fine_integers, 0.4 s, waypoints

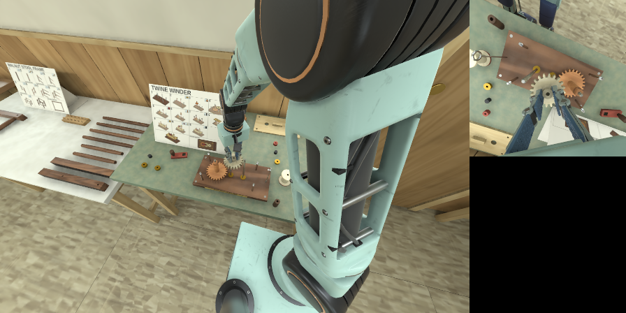R 351 262 146, 1 1 -100, -64 77 0, 23. Base. Camera -11 154 691, 55 16 -82, 27 -96 0
35050,26242,14561,-10719,29426,37,2304,0,0,0

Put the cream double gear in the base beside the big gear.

32586,27076,13284,-10847,29379,37,11,0,0,0
